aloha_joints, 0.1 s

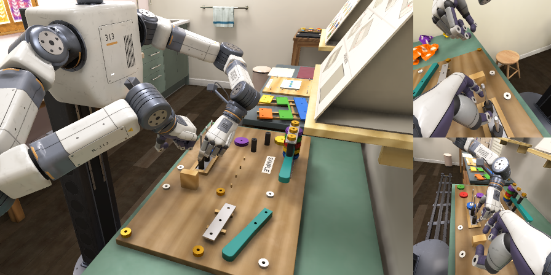R joints 30 58 -34 129 93 -71 1, 350 -133 176, -36 21 -91, 50 86 0, 14, tips 17 26 106, 17 68 107, 6 44 74, -10 40 66, -22 39 60. L joints 64 34 -86 99 108 -61 -28, 381 11 81, -44 0 -90, 0 100 0, 20, tips 15 -22 124, 15 -72 126, 6 -43 73, -10 -41 64, -21 -39 59. Torso joints 739. Base. Camera 687 -747 567, -32 83 -46, 93 36 -1
[1.125, 0.590, -1.502, 1.737, 1.876, -1.059, -0.491, 0.21, 0.015, -0.022, 0.124, 0.015, -0.072, 0.126, 0.006, -0.043, 0.073, -0.010, -0.041, 0.064, -0.021, -0.039, 0.059, 0.520, 1.011, -0.601, 2.251, 1.623, -1.235, 0.018, 0.15, 0.017, 0.026, 0.106, 0.017, 0.068, 0.107, 0.006, 0.044, 0.074, -0.010, 0.040, 0.066, -0.022, 0.039, 0.060, 0.739, 0.000, 0.000, 0.000]

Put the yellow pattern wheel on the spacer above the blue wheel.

[1.162, 0.578, -1.464, 1.683, 1.921, -1.116, -0.504, 0.20, 0.015, -0.022, 0.124, 0.015, -0.072, 0.126, 0.006, -0.044, 0.074, -0.010, -0.040, 0.065, -0.021, -0.039, 0.059, 0.521, 1.010, -0.601, 2.250, 1.623, -1.236, 0.018, 0.15, 0.017, 0.026, 0.106, 0.017, 0.068, 0.107, 0.006, 0.044, 0.074, -0.010, 0.040, 0.066, -0.022, 0.039, 0.059, 0.739, 0.000, 0.000, 0.000]
